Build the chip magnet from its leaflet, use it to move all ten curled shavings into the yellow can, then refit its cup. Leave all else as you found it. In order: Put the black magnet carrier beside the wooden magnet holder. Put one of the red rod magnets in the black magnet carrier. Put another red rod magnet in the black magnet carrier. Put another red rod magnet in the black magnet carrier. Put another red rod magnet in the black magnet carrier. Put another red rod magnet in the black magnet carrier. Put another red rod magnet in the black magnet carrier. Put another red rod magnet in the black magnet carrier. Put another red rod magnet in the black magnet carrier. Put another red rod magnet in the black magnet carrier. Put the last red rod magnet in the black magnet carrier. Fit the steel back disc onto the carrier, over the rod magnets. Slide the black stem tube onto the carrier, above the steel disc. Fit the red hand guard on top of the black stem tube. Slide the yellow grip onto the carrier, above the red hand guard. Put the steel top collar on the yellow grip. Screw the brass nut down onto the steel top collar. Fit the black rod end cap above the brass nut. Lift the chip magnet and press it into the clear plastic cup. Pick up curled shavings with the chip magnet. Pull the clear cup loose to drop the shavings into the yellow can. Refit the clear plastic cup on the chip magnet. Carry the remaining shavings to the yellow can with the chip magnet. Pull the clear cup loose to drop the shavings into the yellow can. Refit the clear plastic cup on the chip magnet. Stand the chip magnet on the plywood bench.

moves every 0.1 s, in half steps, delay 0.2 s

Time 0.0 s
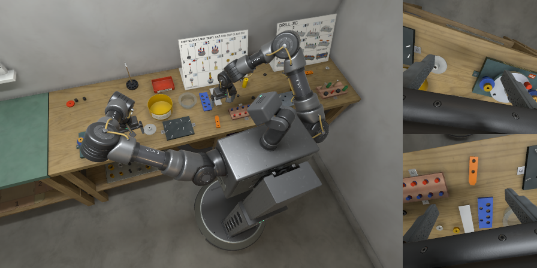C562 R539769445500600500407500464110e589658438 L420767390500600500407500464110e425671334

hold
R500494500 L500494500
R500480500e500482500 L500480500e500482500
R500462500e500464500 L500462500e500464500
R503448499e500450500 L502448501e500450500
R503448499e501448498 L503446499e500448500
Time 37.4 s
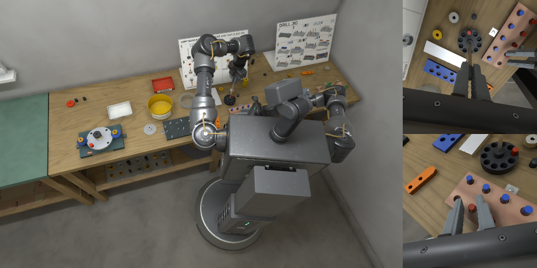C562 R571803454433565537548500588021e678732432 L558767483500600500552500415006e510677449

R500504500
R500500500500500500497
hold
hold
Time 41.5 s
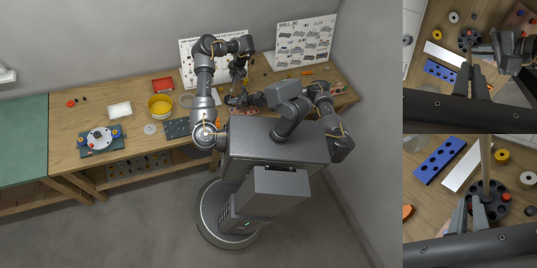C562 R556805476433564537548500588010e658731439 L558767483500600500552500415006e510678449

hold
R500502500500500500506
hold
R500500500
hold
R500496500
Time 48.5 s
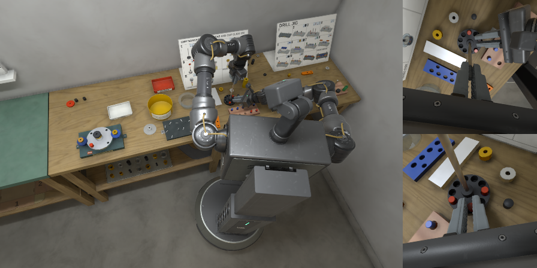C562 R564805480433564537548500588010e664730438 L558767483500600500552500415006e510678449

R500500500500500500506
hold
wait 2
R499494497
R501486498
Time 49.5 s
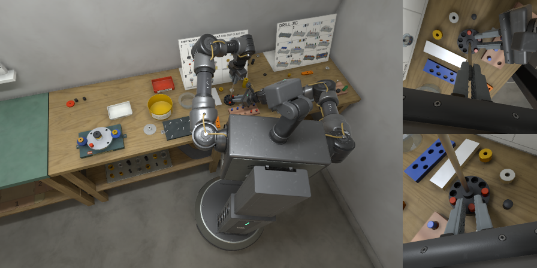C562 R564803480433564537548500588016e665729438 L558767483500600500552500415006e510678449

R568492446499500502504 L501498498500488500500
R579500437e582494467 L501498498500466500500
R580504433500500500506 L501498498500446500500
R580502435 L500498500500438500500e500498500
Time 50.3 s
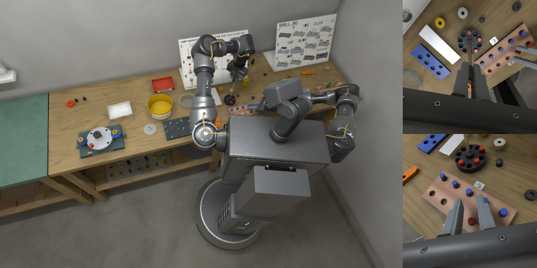C562 R588799461433564537548500587022e690725428 L558766483500600500581500442006e510678449

hold
R498500499 L498500499
hold
R498500499
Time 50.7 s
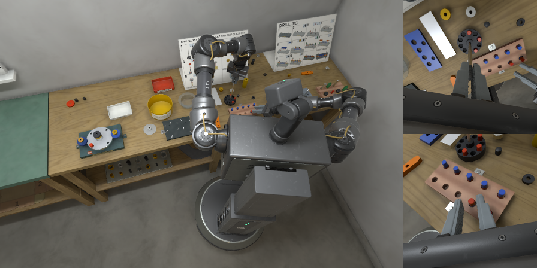C562 R593800457433564537548500588022e696725424 L559766483500600500592500461006e510679449

R490506505
R480512510
R480516510
R485518508500500500497
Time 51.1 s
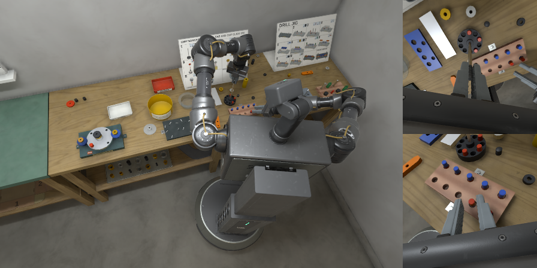C562 R592800457433564537548500588022e695725424 L559767482500600500592500461006e510679449

R495516503
R499514502
R501510498
hold
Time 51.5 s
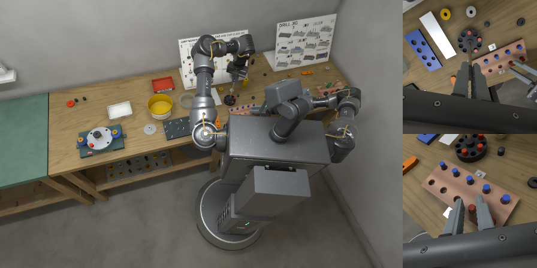C562 R589803459433564537548500588019e692728426 L558767482500600500592500461006e510679449

hold
R500500500500500500489
hold
hold
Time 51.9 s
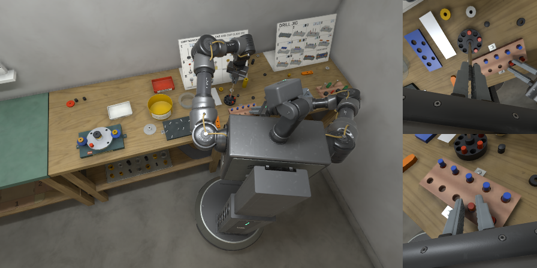C562 R589805459433564537548500588019e692729426 L558767482500600500592500461006e510679449

L500498500
hold
hold
hold
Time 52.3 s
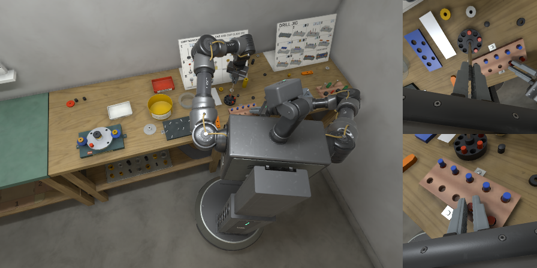C562 R589805459433564537548500588011e692729426 L558767483500600500592500461006e510679449

R500486500
R500474500
R500456500
R494452500
R469458513
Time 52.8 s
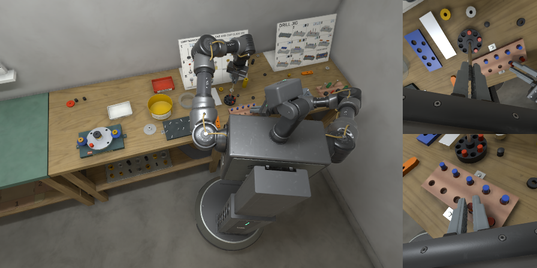C562 R589802459433564537548500588011e692728426 L558767483500600500592500461006e510679449

R437474526e443478540
R409488540
R399498545
R407506540
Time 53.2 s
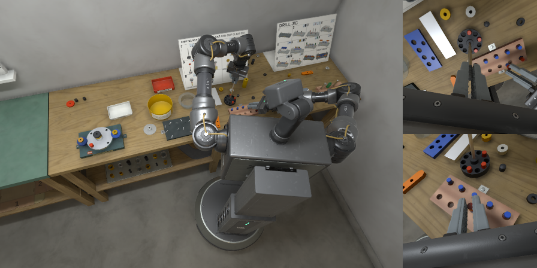C562 R582795462433564537548500588011e688723429 L559766482500600500592500461006e510679449

R432512529
R463510516500500500500
R487504506
hold
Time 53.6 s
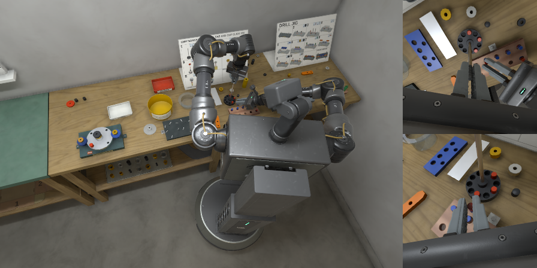C562 R566796470433564537548500588011e672724437 L558767483500600500592500461006e510679449

hold
hold
R478502510
R457502522
R440504531
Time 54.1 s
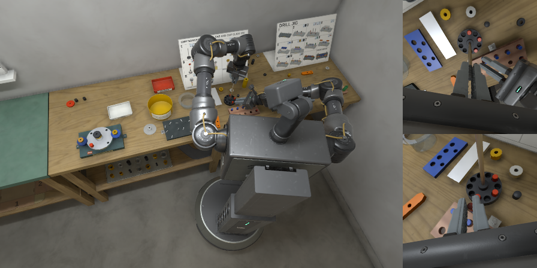C562 R565797470433564537548500588011e670725437 L558767483500600500592500461006e510679449

R442504532
R452506525e448500511
R468508515
R485510508
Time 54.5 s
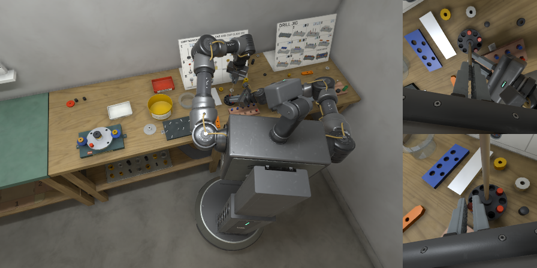C562 R556798475433564536548500588011e660726440 L558767483500600500592500461006e510679449

R495514503
R500514500
R500516500
R500516500
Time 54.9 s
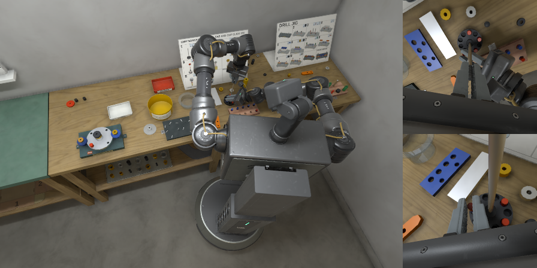C562 R552800477433564537548500588011e655727441 L558767483500600500592500461006e510679449

R501518498
R501518498
R500516500
R500510500
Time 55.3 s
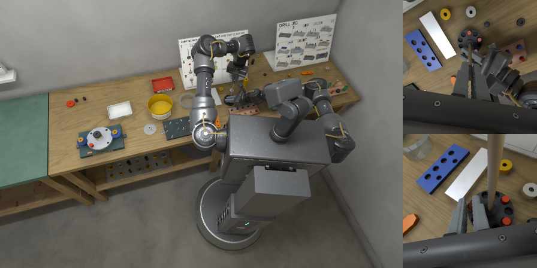C562 R552803477433564537548500588011e654729440 L558767483500600500592500461006e510679449

hold
hold
hold
hold
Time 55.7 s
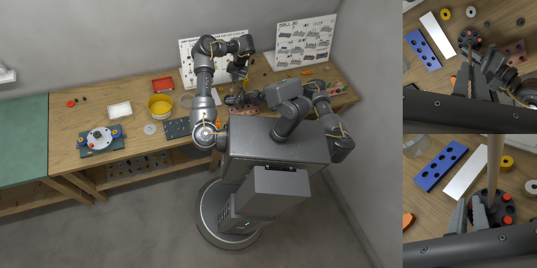C562 R552805477433564537548500588011e654731440 L558767483500600500592500461006e510679449

R501500498500500500505
hold
hold
R500500500
R500494500
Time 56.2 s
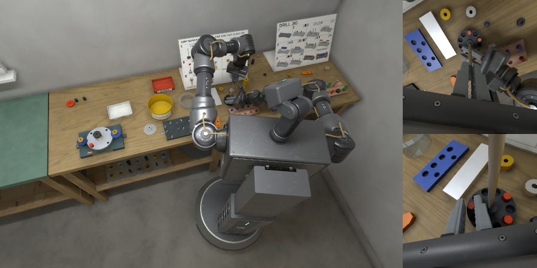C562 R552805477433564537548500588016e654731440 L558767483500600500592500461006e510679449

R500484500
R508472496
R520466490
R543470482500500500503
R574482473
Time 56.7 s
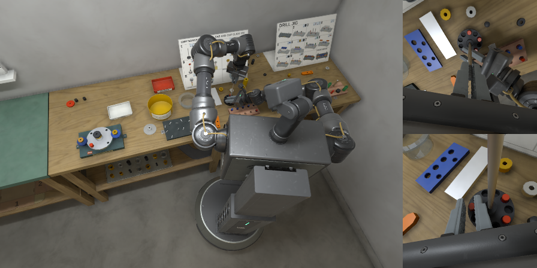C562 R553802477433564537548500588016e655729440 L558767483500600500592500461006e510679449

R597496466500500500504 L501498498500480500500e503490497
R608500463 L501498498500448500500
R608502463e600490463 L501496498500420500500e501496498
R608502463e598488458 L500498500500408500500e503496499
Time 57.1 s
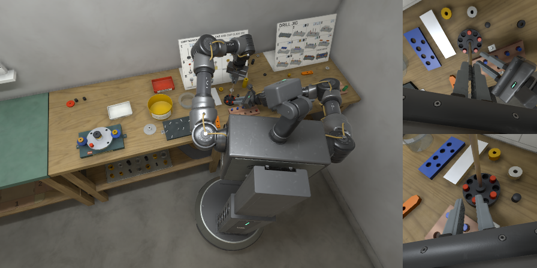C562 R567799472433564537548500588020e668726438 L558767483500600500595500469006e510678449

R606502465500500500504e598488452 L498498499500404500500
R606504463e596492445 L500498500500404500500e502502501
R597502466e585492445 L501498498500406500500e500498500
R583502472e568492451 L500498500500404500500
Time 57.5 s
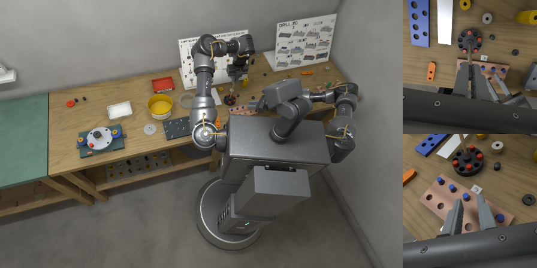C562 R588799465433564537548500588024e687724430 L558766482500600500596500527006e510678449

R554500482 L501498498500424500500e500500500
L498500499500456500500
R505500497
hold
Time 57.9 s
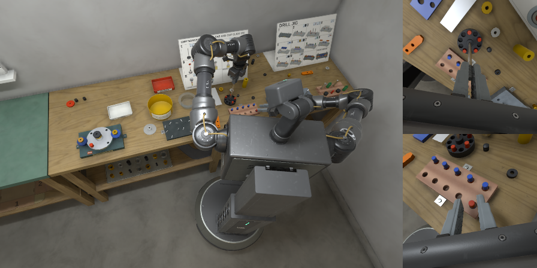C562 R602800460433564537548500588024e701723421 L559766482500600500567500574006e510678449

hold
R490506505
R480514508
R478518510 L500498500
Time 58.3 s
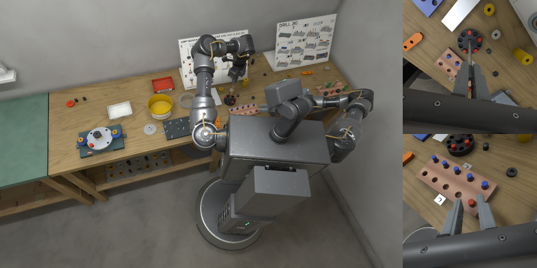C562 R602800460433564537548500588024e701723420 L558767482500600500565500576006e510678449

R485518508500500500496
R494516504
R500516500
R501510498
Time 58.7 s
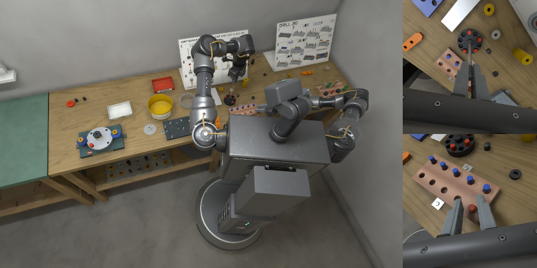C562 R598803462433564537548500588020e698725422 L558767483500600500565500576006e510678449

hold
hold
R500500500500500500489
hold
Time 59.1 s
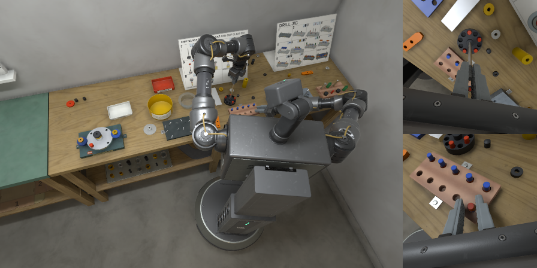C562 R598805462433564537548500588020e698727422 L559767483500600500565500576006e510678449

hold
hold
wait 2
R501488498
R501476498
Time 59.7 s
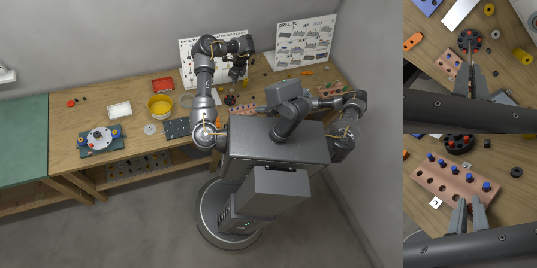C562 R599805462433564537548500588010e698727422 L558767482500600500565500576006e510678449

R498460499
R494456500
R475458507
R450470513e459476535
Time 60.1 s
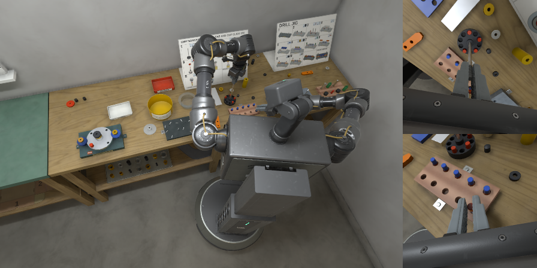C562 R598800462433564537548500588011e698724422 L559767483500600500565500576006e510678449

R418482520e429490551
R400494524
R389500525
R393502525
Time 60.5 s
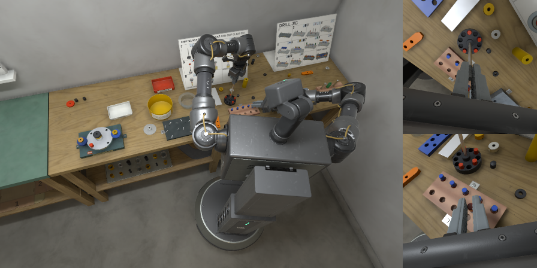C562 R588795464433564537548500588010e692720427 L559767482500600500565500576006e510678449

R409506521
R432510516
R462510509
hold
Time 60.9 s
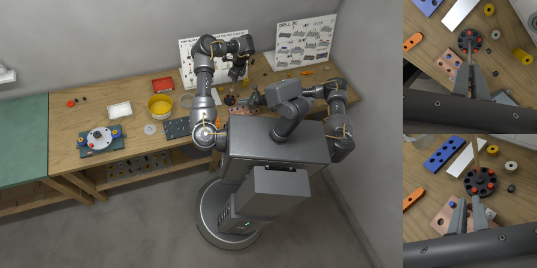C562 R569796469433564537548500588010e674723436 L558767483500600500565500576006e510678449

hold
hold
hold
hold
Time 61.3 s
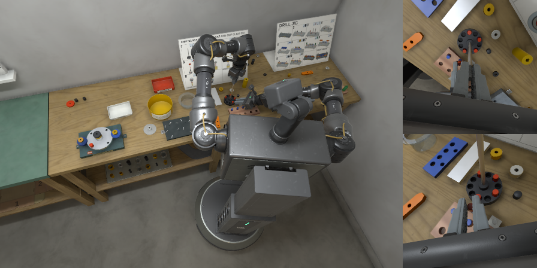C562 R565797470433564537548500588010e669725438 L559767483500600500565500576006e510678449

R477500512
R457502524e449498515
R440502531
R443504532
R454506525
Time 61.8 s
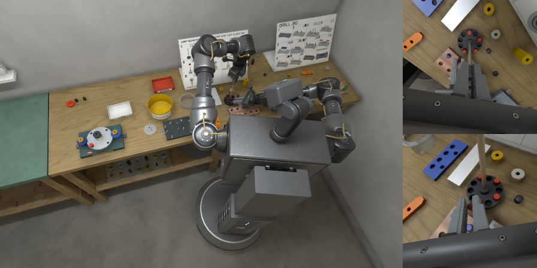C562 R562797472433564537548500588011e666725439 L559767482500600500565500576006e510678449

R469508517
R485510508
R495512503
R498516499
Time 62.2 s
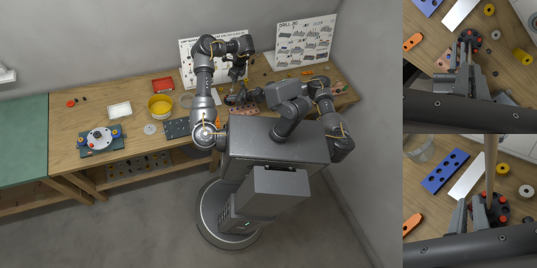C562 R553798477433564537548500588011e656726441 L558767483500600500565500576006e510678449

R500516500
R500518500
R501518498
R501518498
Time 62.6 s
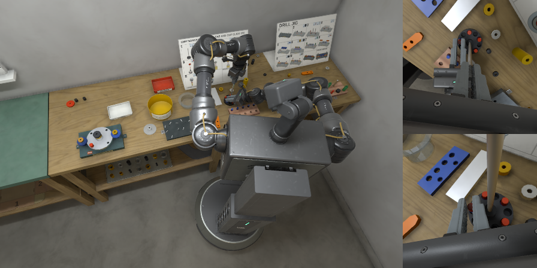C562 R552801477433564537548500588010e654728440 L558767483500600500565500576006e510678449

R500516500
R500510500
hold
hold
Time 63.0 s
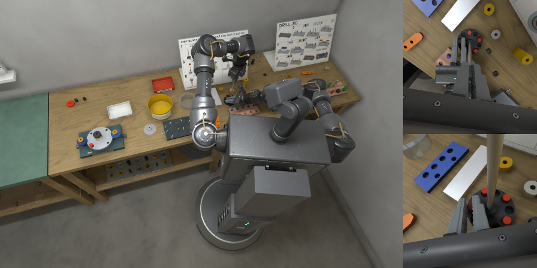C562 R552805477433564537548500588010e654730440 L558767483500600500565500576006e510678449

hold
hold
R501500498500500500505
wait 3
R500494500
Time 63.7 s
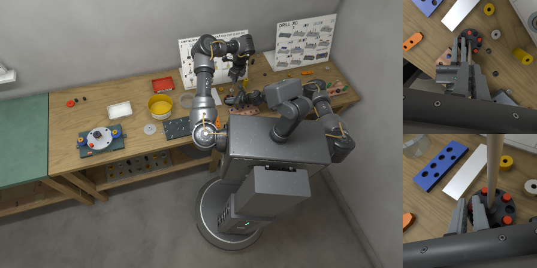C562 R552805477433564537548500588015e654731440 L558767483500600500565500576006e510678449

R500484500
R506472496
R517466487
R531470464500500500506
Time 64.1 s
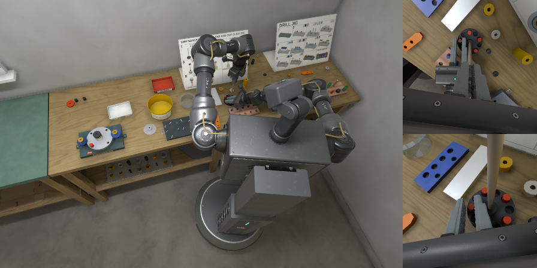C562 R552804477433564537548500588016e654730440 L558767483500600500565500576006e510678449

R542486434
R543498417500500500504 L501498498500494500500
R537504424e544506487 L501498498500482500500
R523502447 L500498500500480500500
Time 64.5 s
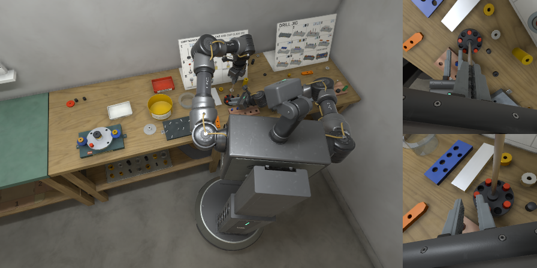C562 R558799469433564537548500588024e661727439 L558767483500600500565500576006e510678449

R510502474 L498498499500486500500
hold
L500498500
hold
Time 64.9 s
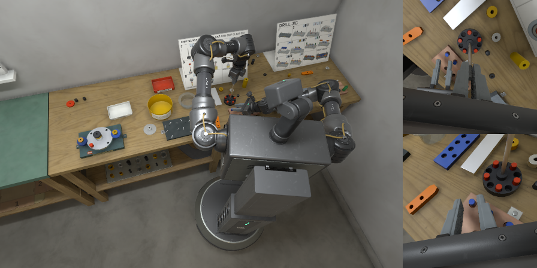C562 R562800460433564537548500588024e668728437 L558767482500600500557500582006e510679449

hold
R490506505
R482514511
R480518510
